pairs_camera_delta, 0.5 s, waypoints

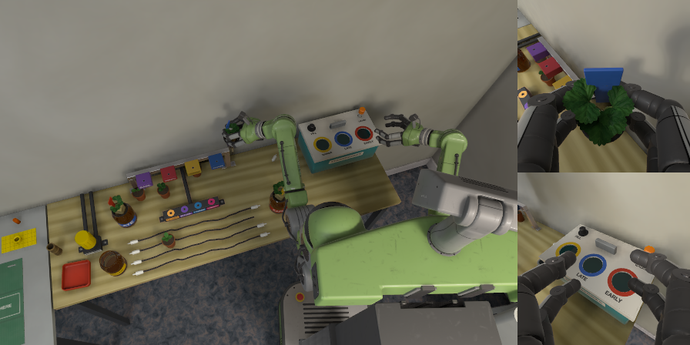R 476 -169 1424, -71 -26 65, 61 -69 38, 59, tips 19 -37 146, 18 37 147, -18 37 147, -18 -36 147. L -110 -150 1380, -77 -2 64, 39 -81 44, 7, tips 18 13 144, 18 -10 143, -18 -22 146, -18 21 146. Base. Camera 1446, 2 -47 -88

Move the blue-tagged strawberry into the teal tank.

R: position x=-2 y=+0 z=+0 rotation rx=+0.0 ry=+0.2 rz=+0.0 grip=-1 thumb thumb_x=+0 thumb_y=+0 thumb_z=+0 index index_x=+0 index_y=+0 index_z=+0 middle middle_x=+0 middle_y=+0 middle_z=+0 ring ring_x=+0 ring_y=+0 ring_z=+0 | L: position x=-2 y=+1 z=+0 rotation rx=+0.0 ry=+0.2 rz=+0.0 grip=+3 thumb thumb_x=+0 thumb_y=+1 thumb_z=+0 index index_x=+0 index_y=-1 index_z=+0 middle middle_x=+0 middle_y=+12 middle_z=-4 ring ring_x=+0 ring_y=-11 ring_z=-3 | base forward=+0 left=-13 turn_left=-3.1
